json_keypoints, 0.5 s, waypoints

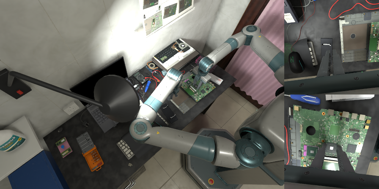R 506 -102 40, -1 0 -100, -100 6 1, 33. L 533 169 144, 0 0 -100, 0 -100 0, 8. Base. Camera 241 589 1131, 39 -27 -88, -64 -76 -5
{"right": {"points": [506.4, -101.6, 160.4, 532.3, -103.2, 40.2, 478.9, -99.9, 40.6]}, "left": {"points": [533.6, 168.2, 263.6, 533.2, 154.6, 143.6, 533.2, 182.6, 143.7]}, "base": [0.0, 0.0, 0.000]}

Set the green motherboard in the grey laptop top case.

{"right": {"points": [505.6, -102.3, 150.2, 514.6, -102.6, 30.1, 494.6, -102.0, 30.2]}, "left": {"points": [533.7, 168.3, 263.6, 533.3, 154.3, 143.6, 533.3, 183.3, 143.7]}}
